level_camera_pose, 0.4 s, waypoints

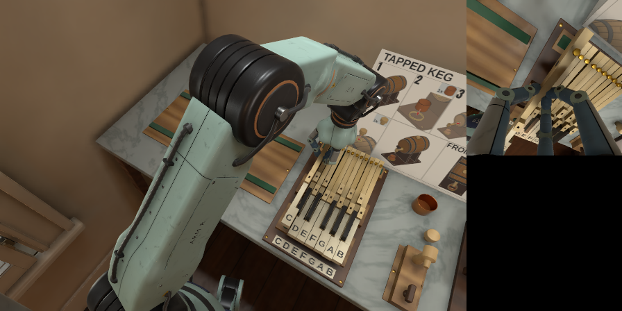R 232 656 425, -6 100 -1, 85 4 -52, 6, tips 0 -15 146, 5 8 143, -6 7 143. Base. Camera 743, -2 84 55, 100 2 0
R558664356494600499585504448006t500500500i500500500m500500500 B500500500

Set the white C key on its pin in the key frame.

R558664356495600499585504448013t500525485i479484482m520484482
